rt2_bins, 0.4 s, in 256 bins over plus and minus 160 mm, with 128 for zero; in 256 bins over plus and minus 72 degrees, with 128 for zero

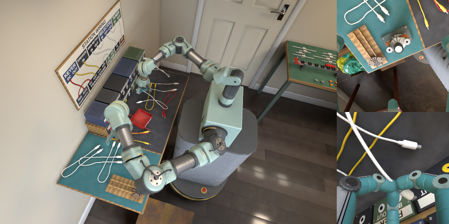R 547 -209 78, 15 -1 -99, 95 28 15, 0, tips 0 -2 131, 10 7 132, -8 5 131. L 458 283 310, 0 0 -100, 0 -100 0, 142, tips 0 82 147, 71 -41 147, -71 -41 147. Base. Camera 201 659 1190, 9 -55 -83, -97 -23 5

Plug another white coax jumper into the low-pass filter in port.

0 124 90 105 127 121 130 255 128 128 128 128 128 128 128 128 128 128 127 128 128 128 128 0 128 128 128 128 128 128 128 128 128 128 128 128
